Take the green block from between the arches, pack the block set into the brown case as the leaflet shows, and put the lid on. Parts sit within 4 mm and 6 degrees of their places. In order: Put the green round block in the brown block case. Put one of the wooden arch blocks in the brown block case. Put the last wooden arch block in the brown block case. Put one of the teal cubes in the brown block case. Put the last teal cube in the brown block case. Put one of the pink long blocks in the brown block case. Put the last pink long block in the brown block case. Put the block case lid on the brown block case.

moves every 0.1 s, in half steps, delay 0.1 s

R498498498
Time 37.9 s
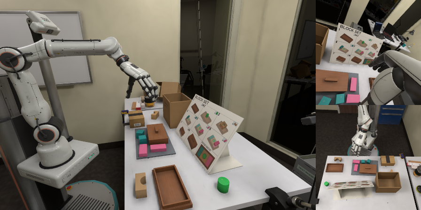C520 R478558456500600500594500466136t521485675i530648677m506649678r482650673l460647646e348504426

R498496498
R500490498e500490500
R500480498e500478500
R498470498e500468500
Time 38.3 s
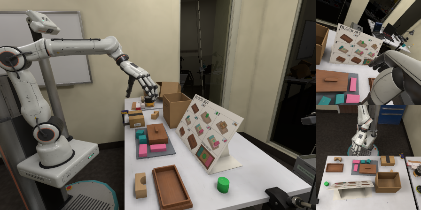C520 R478557456500600500594500466136t521485675i530648677m506649678r482650673l460647646e348503426

R498462498e500462500
R500452500e500458500
R500446498e502458500
R498450498e500460500
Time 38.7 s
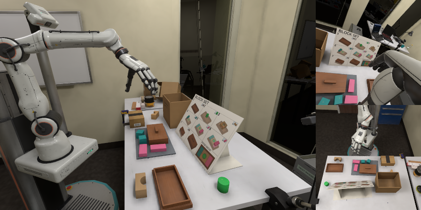C520 R478549456501600500594500466136t521485675i530648677m506649678r482650673l460647646e348495426

R498456498e500460500
R498460500e500460500
R500458498e500460500
R500460498e500460500
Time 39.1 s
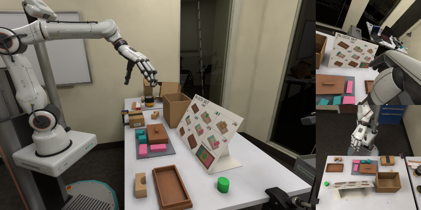C520 R478538456500600500594500466136t521485675i530648677m506649678r482650673l460647646e348486426

R498460498e500460500
R498460498e500460500
R498462498e500460500
R498460498e500458500
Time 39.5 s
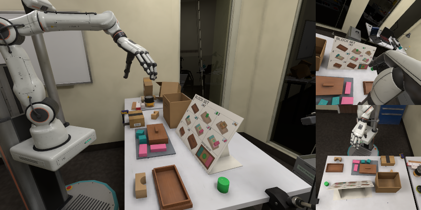C520 R478529456500600500594500466136t521485675i530648677m506649678r482650673l460647646e348477426

R498456498e500458500
R500456498e500460500
R500460498e500460500
R498460498e500460500
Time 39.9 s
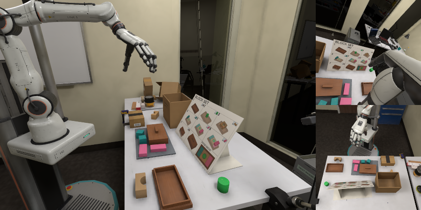C520 R478520456501600500594500466136t521485675i530648677m506649678r482650673l460647646e348468426

R498460498e500460500
R498460498e500460500
R498460498e500460500
R498458498e500460500
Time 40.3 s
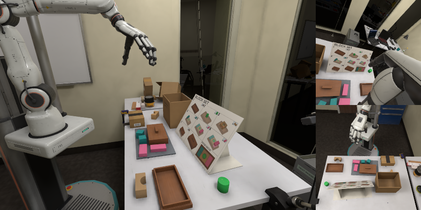C520 R478512456500600500594500466136t521485675i530648677m506649678r482650673l460647646e348459426

R500458498e500460500
R500460498e500460500
R498464498e500460500
R498470498e498460500
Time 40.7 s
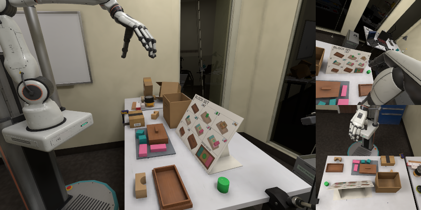C520 R478502456500600500594500466136t521485675i530648677m506649678r482650673l460647646e348450426

R498478498e500470500
R498488498e500486500
hold
hold
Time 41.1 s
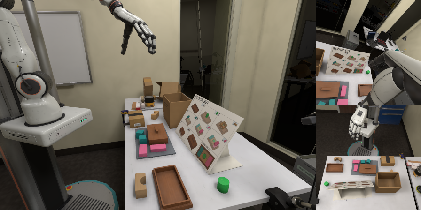C520 R478499456500600500594500466136t521485675i530648677m506649678r482650673l460647646e348444426

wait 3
Ri499500500m500497500
Ri497500500m500473498r500485502l500497502
Ri494500500m501437479r501441491l502469509
Ri493500499m502422446r502416458l509424494
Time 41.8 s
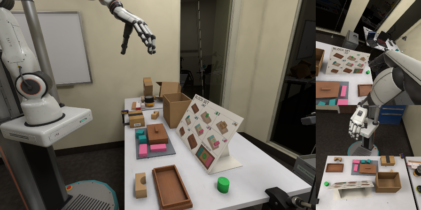C520 R478499456500600500594500466136t521485675i529648677m506642678r482647673l460647646e348444426

Rm503443439r503428424l511413455
Rm502476455r501466433l506444432
Rm501495482r501492468l502483450
Rm500498491r501500496l499502478
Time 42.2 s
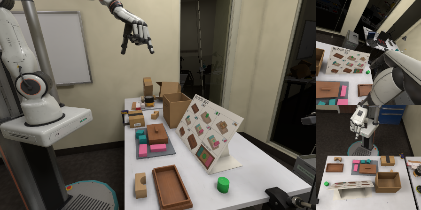C520 R478499456500600500594500466097t521484675i522643678m508563616r485557604l470554609e348444426

Ri499501500m500500493r501500496l501501494
R512508492502500500500t500506501i499496500m500500495l501501495
R531522479504500500500t500511501i500490500
R551540464508502502500t500513501i500488500
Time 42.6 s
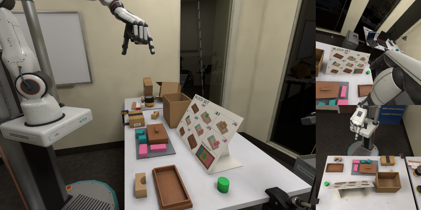C520 R480500455500600501594500466092t522488676i521640678m508562606r486557595l470556585e348444427

R562550454510502500500t500513500i500489500
R566556448512502498500t500513500i500488500
R564560444514502495500t500513500i500488500
R558564440514504491500t500513500i500489500
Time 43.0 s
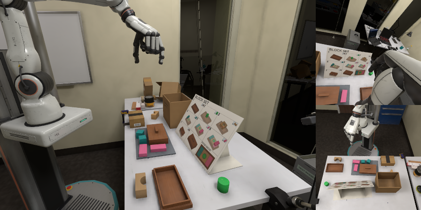C520 R493512446499600509594504466067t522505676i521624678m508562606r486557594l470556584e358443430

R552566436514504487500t500512500i500488500
R546566434513506483500t500511500i500495500
R542568432513506481500t500508500i500495500
R538570435511508482500t500503500i500497500
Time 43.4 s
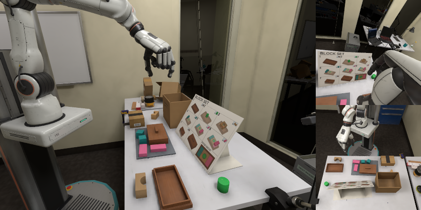C520 R506527433506598519593501464047t522519677i521613678m508562606r486557594l470556584e367444430

R536572435509510482500t500502500i500497500
R538572437507512482500t500505499i500493499m500500499r500501499l500500499
R538572439503514484500t500501500i500499500m501500500r500501500l501500500
R538574441501516486500i500501500
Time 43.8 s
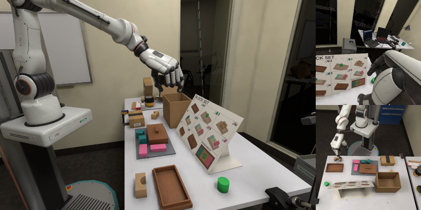C520 R516542419519595525590494457040t522524676i522608678m509562605r486557594l470556584e376445428

R540574443501518486500l500500501
R540574440500518488500m499500500
R540574442500518490500m499500500
R540574442500518490500
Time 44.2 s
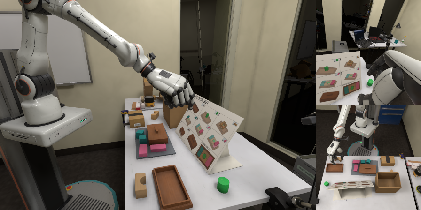C520 R526559407529593524584488447042t522522677i521610678m509562605r486557594l469556585e390449424

R540576442500518492500
R540576442502520492500
R540576442502520492500
R540576442500520492500
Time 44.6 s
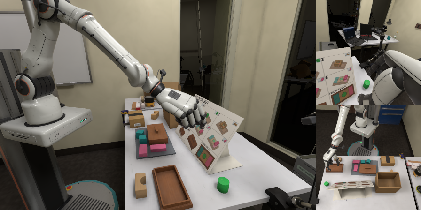C520 R536575395535591521575486436042t522522677i522610678m508562605r486557594l469556585e406458419

R540576444502520492500
R540576448502520492500
R540578448500522492500
R538578453500522492500
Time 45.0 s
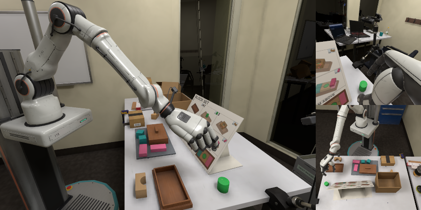C520 R546592383542589518565484426042t522522677i522610678m508562605r486557594l469556585e420470413

R535578459500522494500
R527570469500520494500
R515564479500518494500
R508552490498512496500
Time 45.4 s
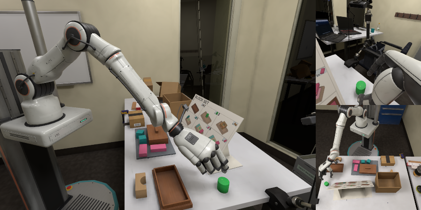C520 R554609375547587513553484417042t522522677i522610678m508562605r486557594l469556585e432486410

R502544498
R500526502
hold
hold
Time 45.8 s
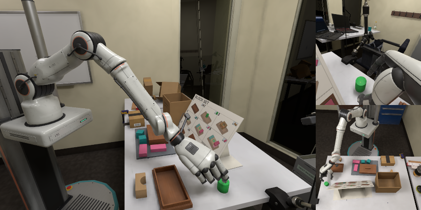C520 R555618374548587510550483415042t522522677i522610678m508562605r486557594l469556585e436493410

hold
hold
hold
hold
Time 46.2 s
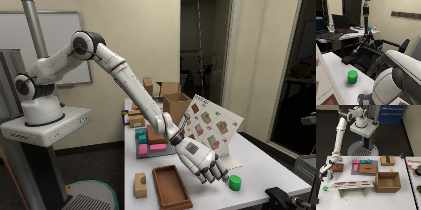C520 R555617374548587510550482415042t522522677i522610678m508562605r486557594l469556585e436494410

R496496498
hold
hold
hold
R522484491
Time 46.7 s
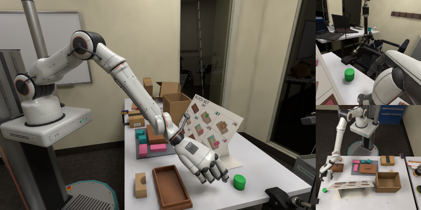C520 R554617374548587510550482415042t522522677i522610678m508562605r486557594l469556585e436493410

R547470482
R568470490
R574480503
R563498514
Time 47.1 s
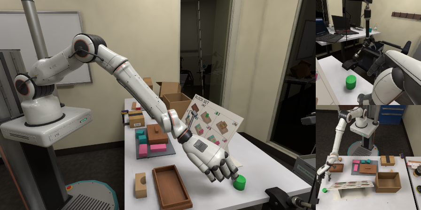C520 R564613371548587510550483415042t522522677i522610678m508562605r486557594l469556585e438497410

R539518517
R518532509500502498500
R506534504
R498520500
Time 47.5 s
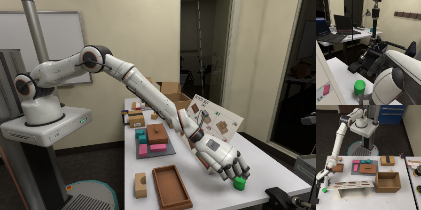C520 R574616374548587510549483415042t522522677i522610678m508562605r486557594l469556585e442507411

hold
R498496500
hold
hold
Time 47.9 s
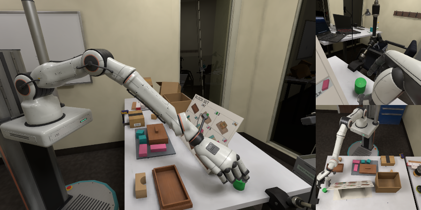C520 R574619374549587510549483415042t522522677i522610678m508562605r486557594l469556585e442509411

hold
R512504500t500501500
R524510499t500506500i500495500m500500499r500500499l501500499
R528516499t500503500i500498500m501500500r500499500l501500500
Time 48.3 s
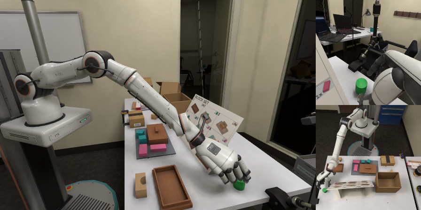C520 R575619374549587510549483415042t522522677i522610678m508562605r486557594l469556585e443510411

R526514499t500504500i500497500
R514516499t500511499i501490499m500500497r500500497l500500498
R504518498t500503500i500497500m499500500r500500499l500499500
R498518498t499498500i499501500r500501500
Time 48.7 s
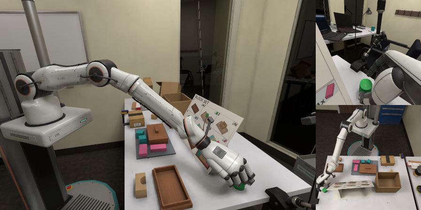C520 R580624374548587511549483415034t522528676i522605678m509562605r486557594l470556584e445519412

R498512498t499497500i499502500m500500502r500500502l500500501
R498508500
R498504500t500501500
hold
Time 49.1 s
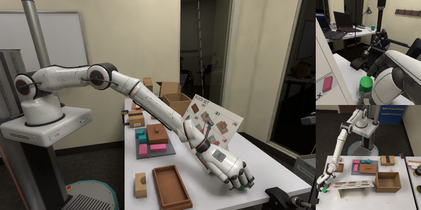C520 R581627374548587510549483415032t521529676i521604678m509562605r486557594l469556584e445522411

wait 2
Rt500505500i500496500
Rt500511500i500490500
Ri500489500
Rt500503500i500497500r500500499l501500500
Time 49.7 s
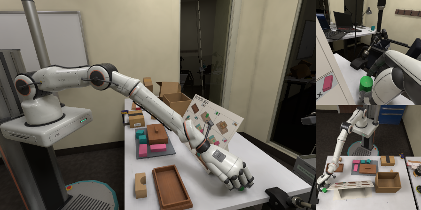C520 R581627374548587510549483415026t521534676i522600678m509562605r486557594l469556584e445523411

R498498500500498500500t501508498i501492498m500500496r500501496l501500497
R498498500t502516496i502485496r500500496l501501496
Rt502517496i502484496m500500495r500500496
Rt501519496i502482496m500500495r500500496l501501496
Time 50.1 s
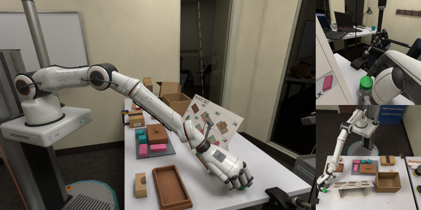C520 R581627374548587511550483415022t521537676i522597678m509562602r486557591l470556582e445523411

Rr500500496
Rm500500496r500501496l501501497
Rm500500496r500501496l500501497
R494482498500502500500
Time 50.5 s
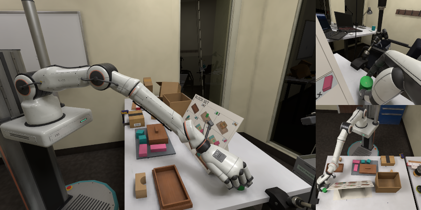C520 R581627374548587511550483415021t521537677i522597678m509562597r486557586l470557578e445523411

R492456498t502518495m500500496r499501496l500501497
R474438497500506500500m500500496r499501496l500501497
R442442490500510502500
R416452489500514504500m500501497r500502498l500501498
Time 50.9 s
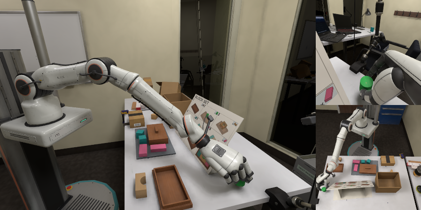C520 R579620374549587509547483414021t521537676i521597678m509562592r486558582l469559574e444514412

R400462494500514506500
R392472502500514506500
R392480504500512506500
R392486506500512504500
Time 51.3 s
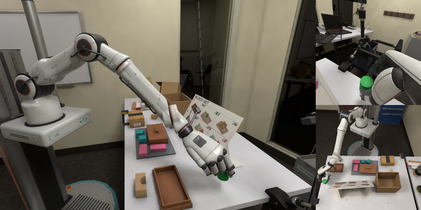C520 R562611372548587505540483410021t521537676i521597678m509563589r486560580l469560572e436493413

R392486506500512504500
R390488508500510504500
R390490508500510502500
R392496508500512500500
